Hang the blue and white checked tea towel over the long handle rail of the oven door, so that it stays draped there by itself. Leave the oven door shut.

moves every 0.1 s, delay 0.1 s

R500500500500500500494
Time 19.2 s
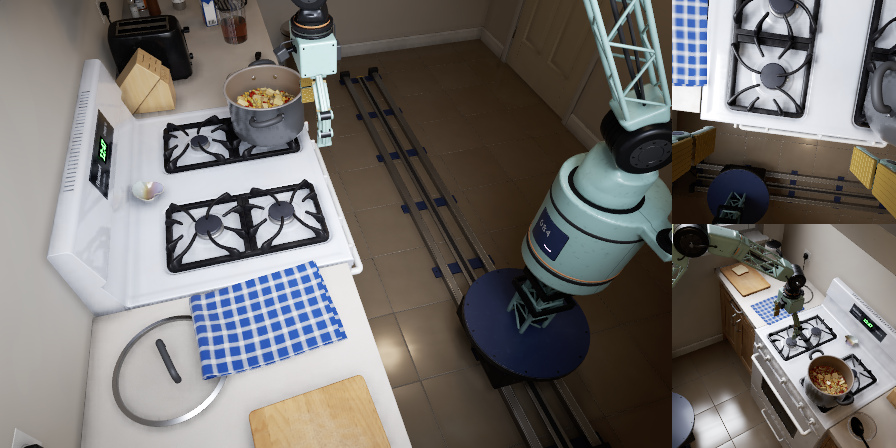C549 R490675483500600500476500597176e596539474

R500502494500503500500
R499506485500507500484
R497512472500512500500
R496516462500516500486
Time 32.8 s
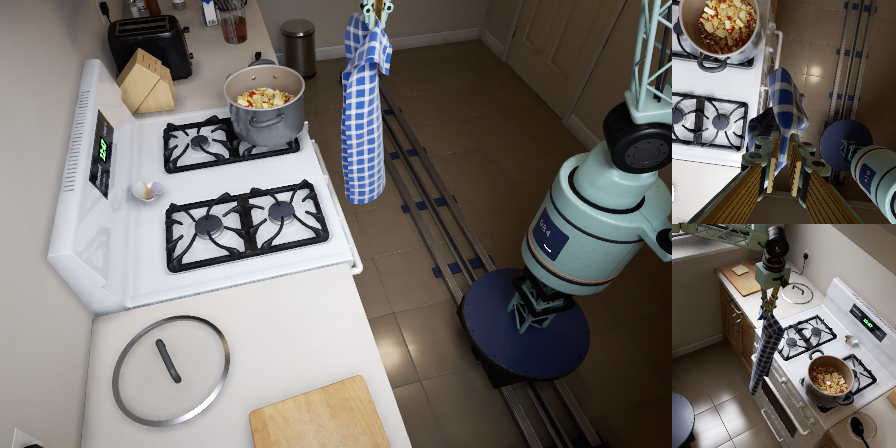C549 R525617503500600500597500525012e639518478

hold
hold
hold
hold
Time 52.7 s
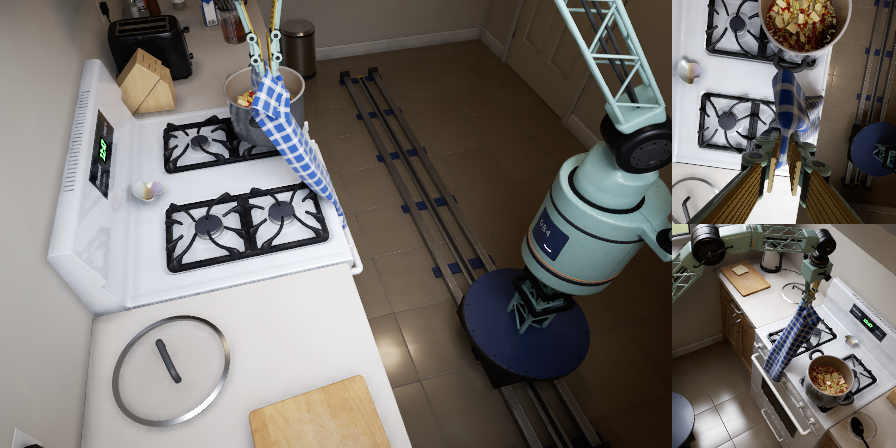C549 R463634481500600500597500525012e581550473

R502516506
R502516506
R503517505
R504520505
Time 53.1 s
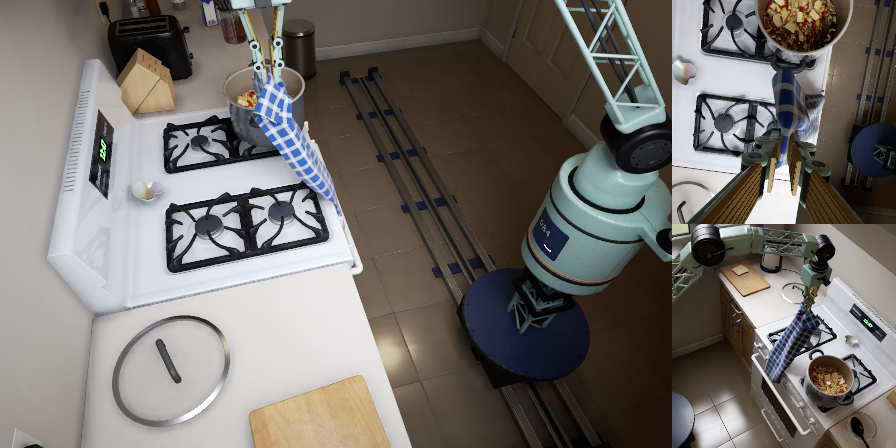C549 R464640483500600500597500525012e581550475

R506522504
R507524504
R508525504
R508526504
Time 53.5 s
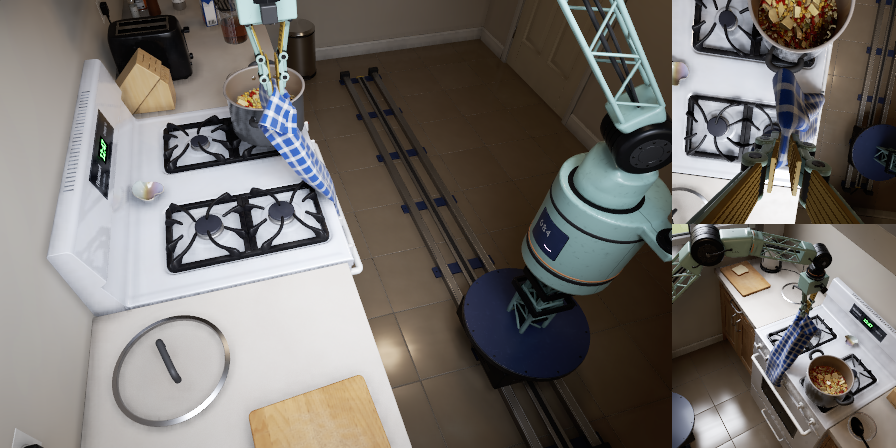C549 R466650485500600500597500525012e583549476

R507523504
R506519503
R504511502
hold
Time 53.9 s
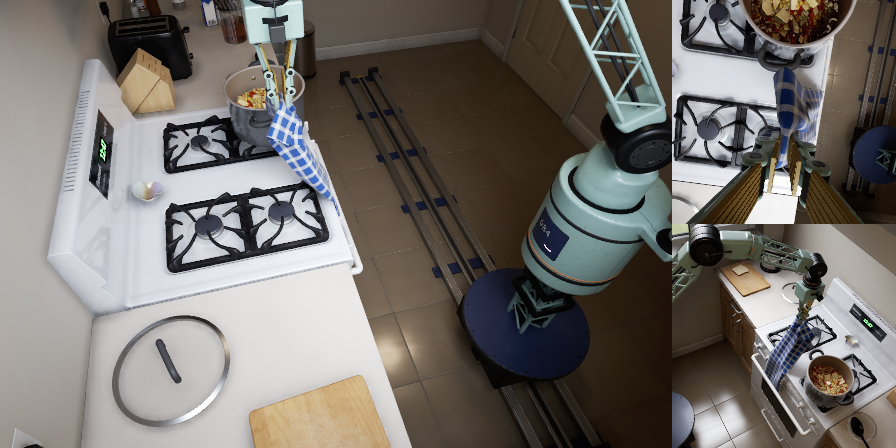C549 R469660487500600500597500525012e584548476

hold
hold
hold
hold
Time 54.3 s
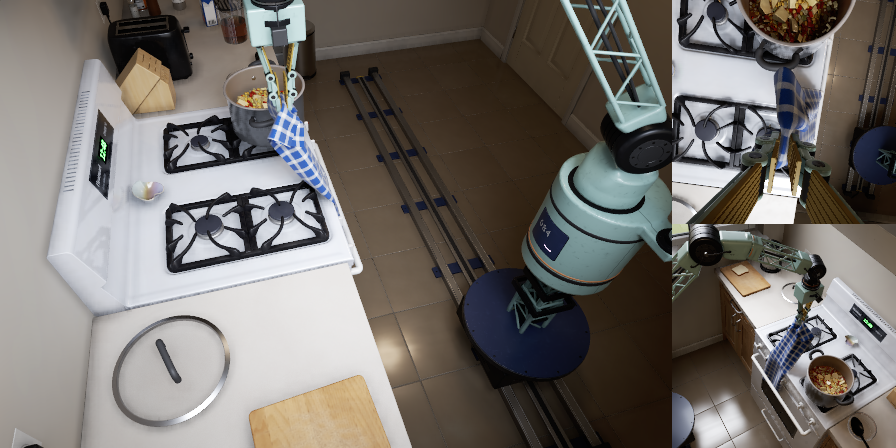C549 R470661487500600500597500525012e584548476

hold
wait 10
R505510502
R511520504
R516527505
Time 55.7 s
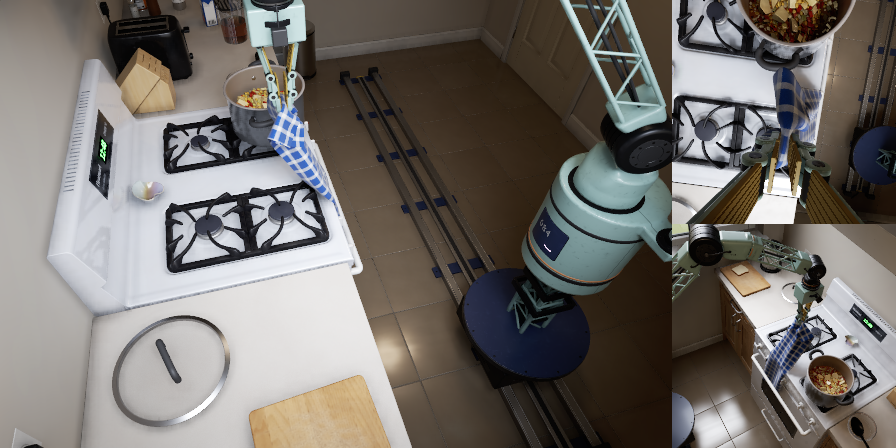C549 R470662487500600500597500525012e584548476

R519528506
R519531506
R519532506
R520531506
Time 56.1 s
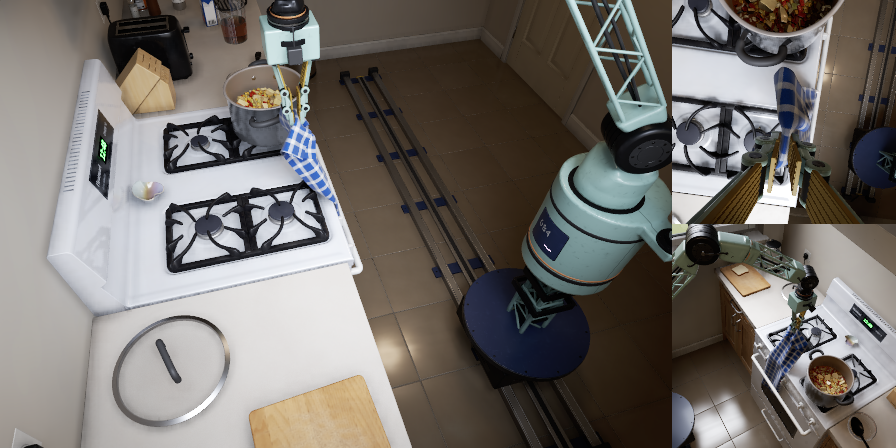C549 R478675490500600500597500525012e587546478

R521530506
R521530506
R522530507
R524531507
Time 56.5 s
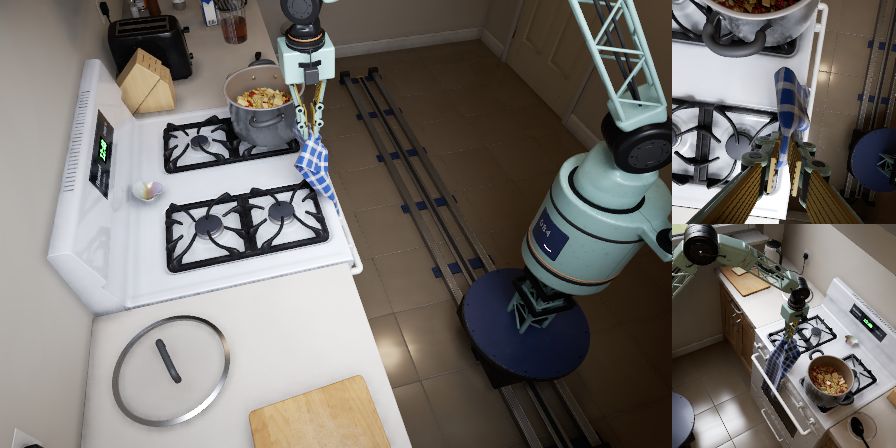C549 R486688492500600500597500525012e588545479

R525530507
R526530507
R527530507
R530530508
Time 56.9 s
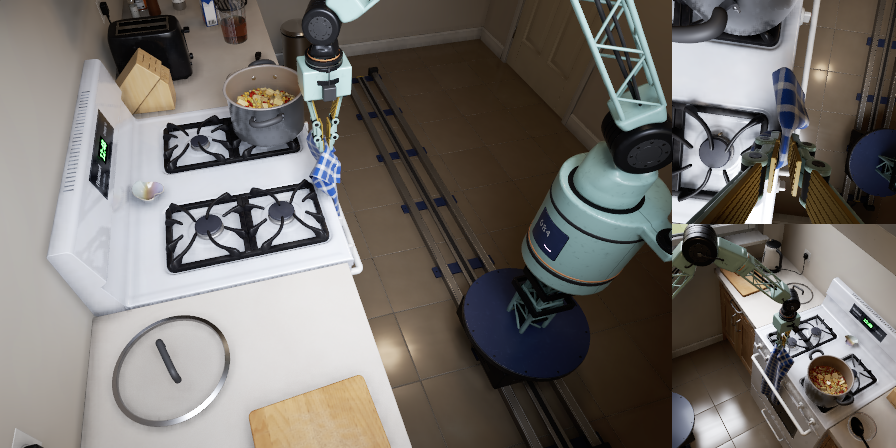C549 R497701495500600500597500525012e589544481

R532529508
R537528509
R540528510
R545527512
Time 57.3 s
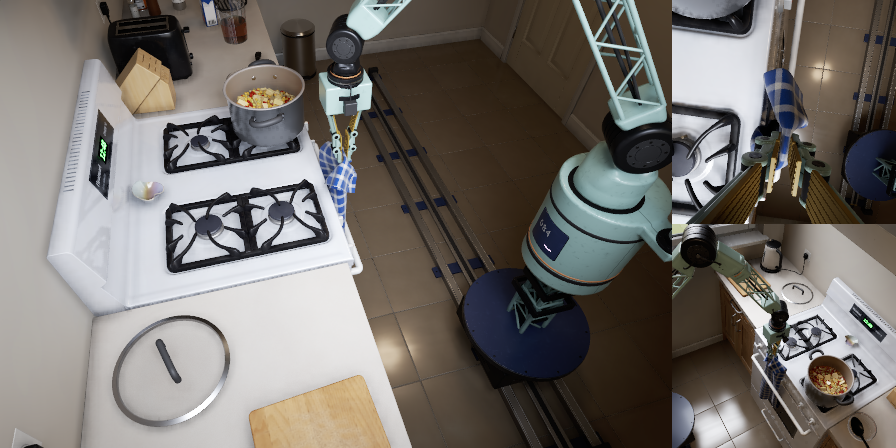C549 R510714498499600500597501525012e591544484

R548526513
R548527512
R546530512
R542535511
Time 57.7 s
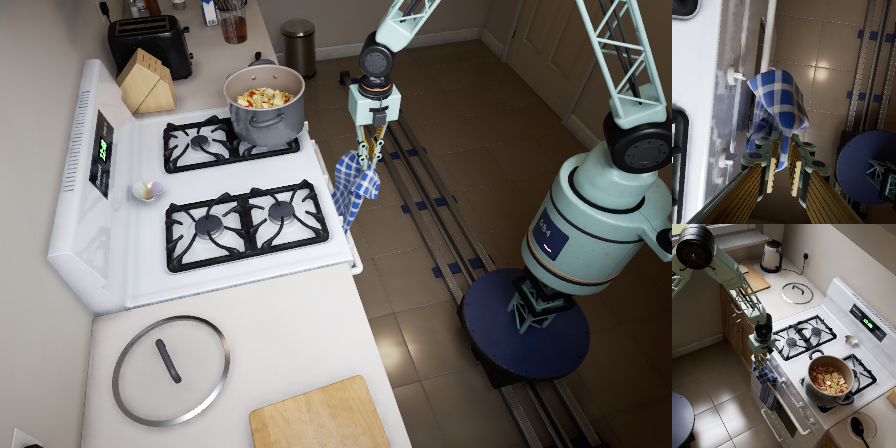C549 R530726504499600500597501525012e593542489

R539539510
R535544509
R532546508
R528549507
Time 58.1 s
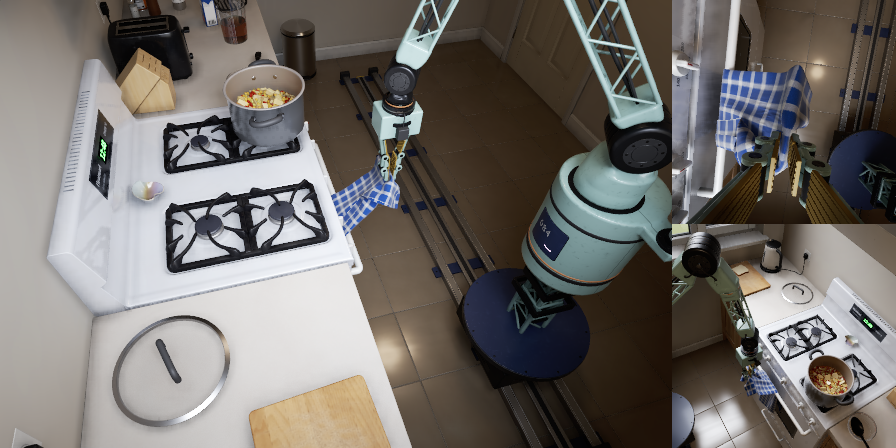C549 R546742508499600500597501525012e588548496

R523551505
R517553504
R512554503
R506555502
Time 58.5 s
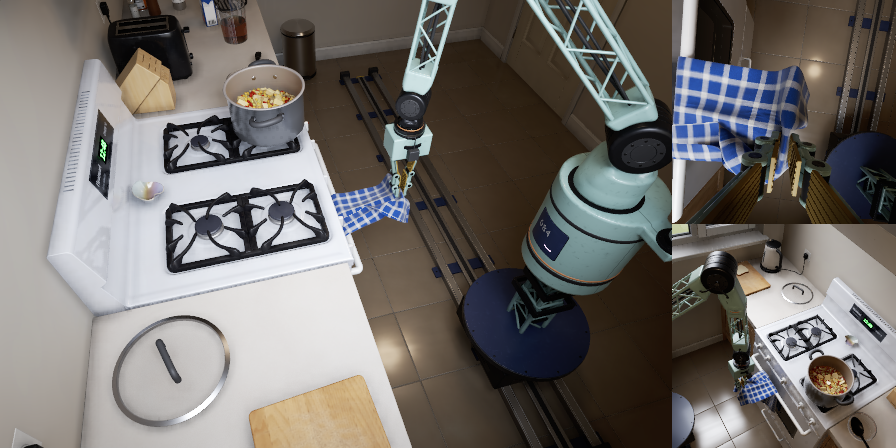C549 R556764510500600500597500525012e574563504

R500556500
R495555499
R492553498
R488549496
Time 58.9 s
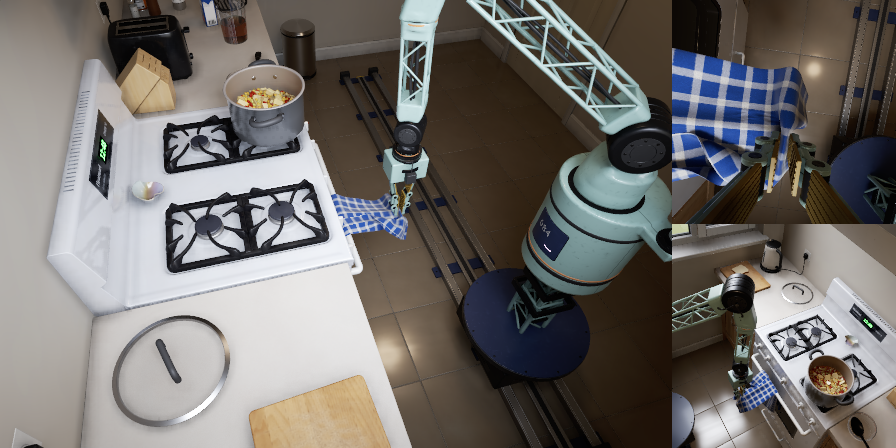C549 R557788511501600500597499525012e558585510

R483546495
R479541495
R477538495
R476534494
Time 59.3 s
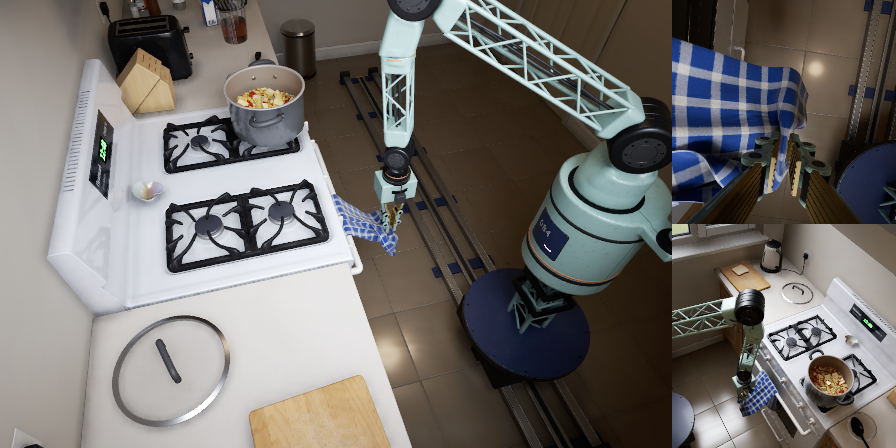C549 R550808509501600500597499525012e546605510

R476531493
R479526494
R484519496
R491510498
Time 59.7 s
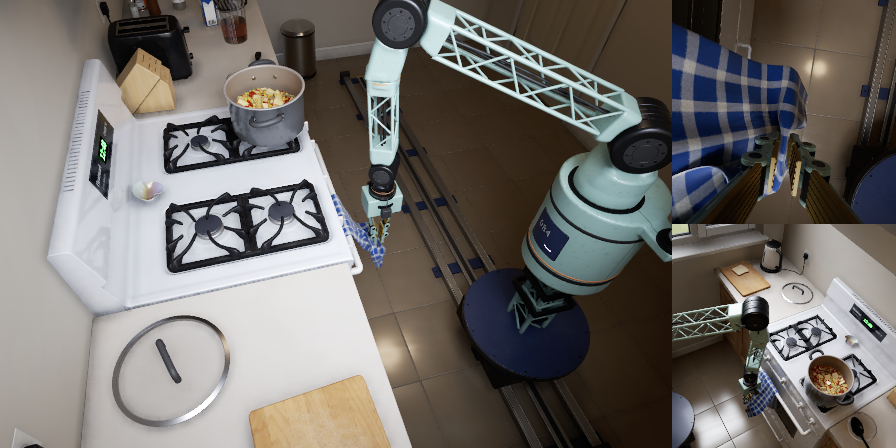C549 R541821506502600500597499525012e540618506

hold
hold
hold
hold
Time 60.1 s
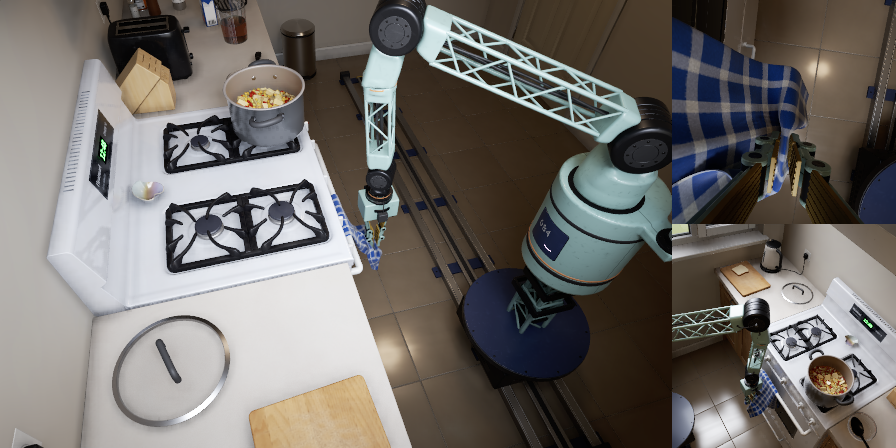C549 R538824506500600500597500525012e538621505

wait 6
R500500500500500500516
hold
hold
hold
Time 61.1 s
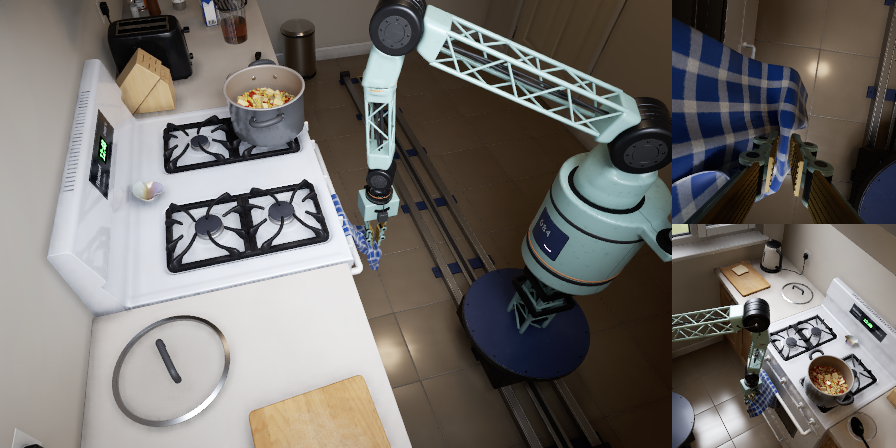C549 R538824506500600500597500525021e538621505

R502497501500500500511
R508490503
R517481505500500500521
R527472507
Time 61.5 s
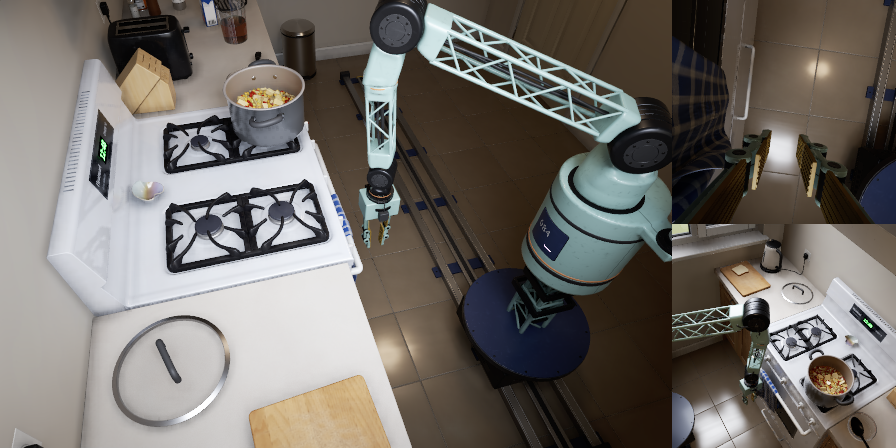C549 R540822506500600500597500525039e539619506

R534467508500500500525
R537466510
R535471509500500499513
R528478507
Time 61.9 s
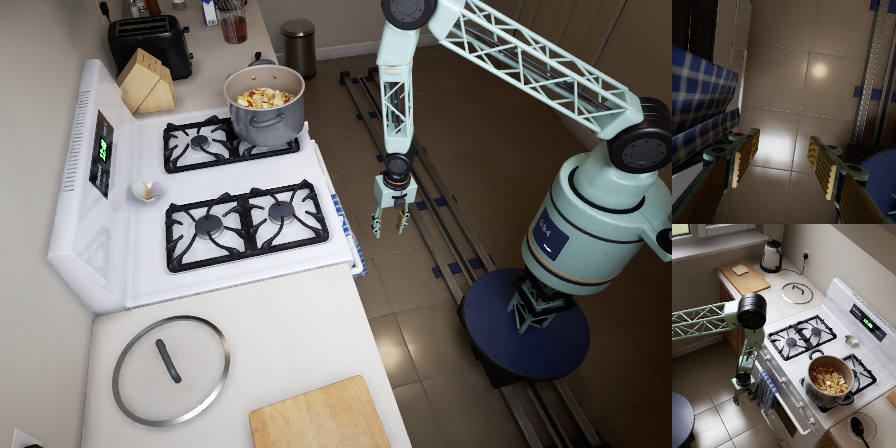C549 R553809509499600500597501525073e546607512

R519486505
R509494503
hold
hold
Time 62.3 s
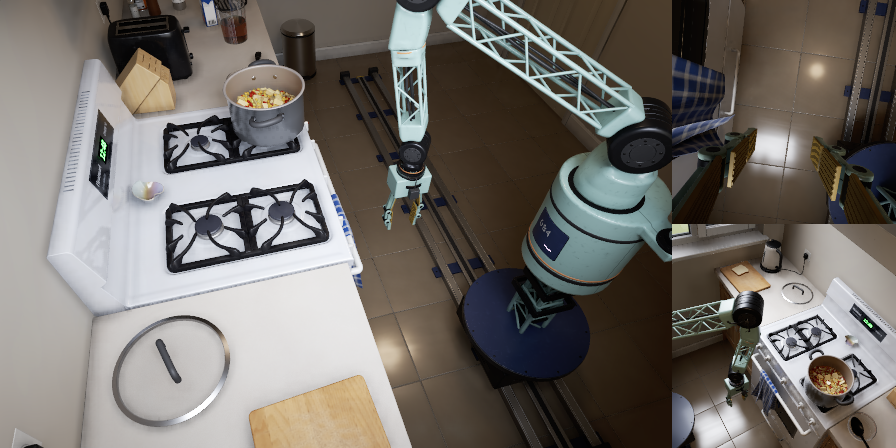C549 R561802512499600500597501525080e551600516

hold
hold
hold
hold
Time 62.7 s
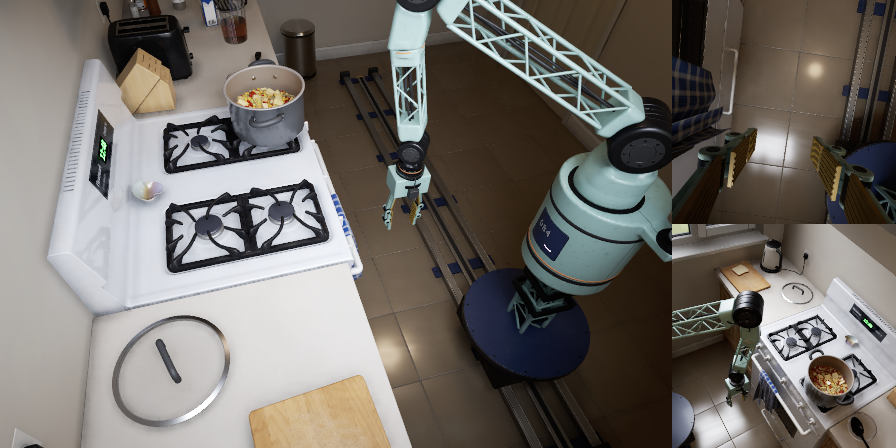C549 R561802512500600500597500525080e550600515

hold
hold
hold
hold
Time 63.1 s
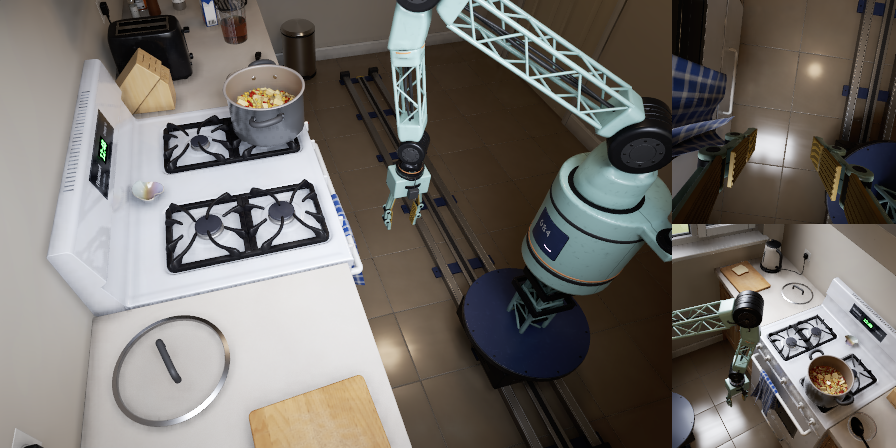C549 R561802512500600500597500525080e550600515

hold
hold
hold
hold
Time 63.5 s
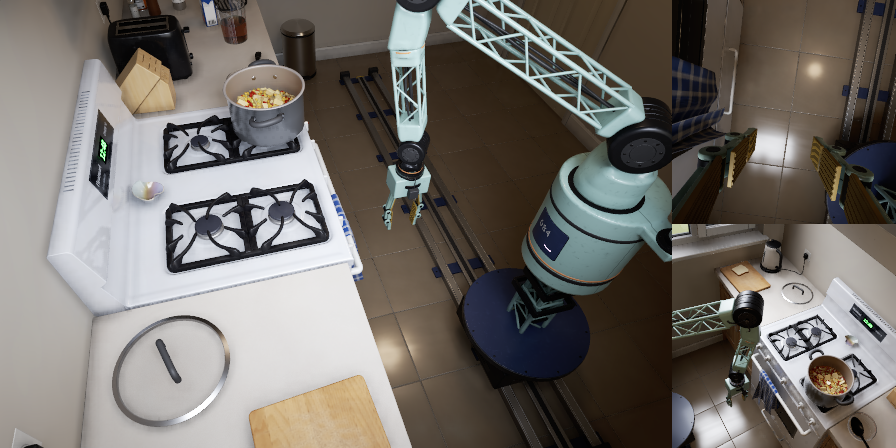C549 R561802512500600500597500525080e550600515

hold
hold
hold
hold
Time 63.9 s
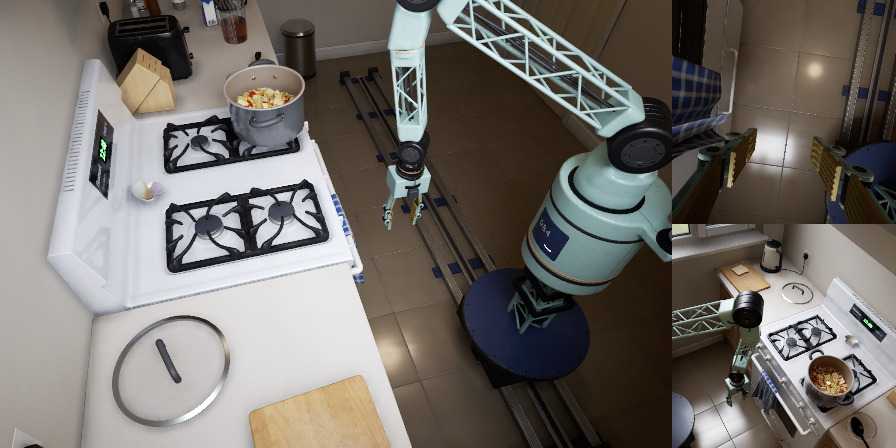C549 R561802512500600500597500525080e550600515

hold
hold
hold
hold
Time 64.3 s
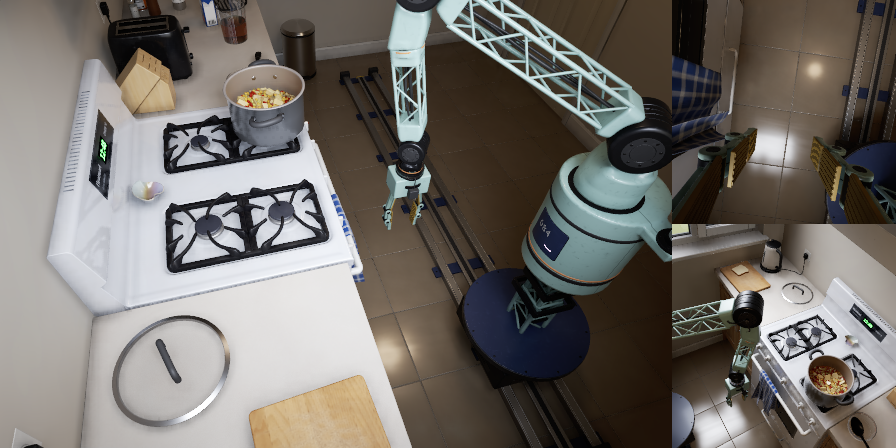C549 R561802512500600500597500525080e550600515

hold
hold
hold
hold
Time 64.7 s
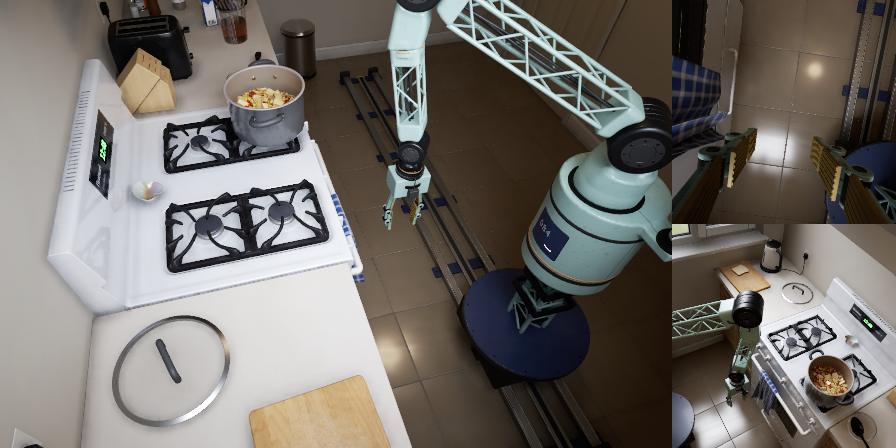C549 R561802512500600500597500525080e550600515

hold
hold
hold
hold
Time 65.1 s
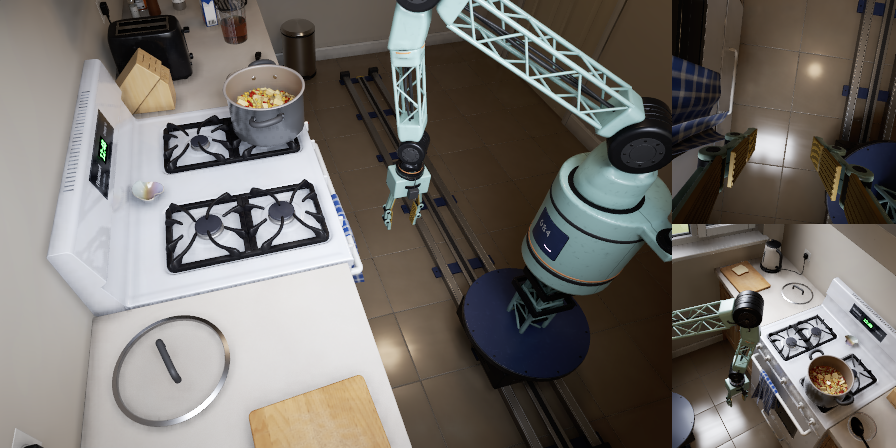C549 R561802512500600500597500525080e550600515

done
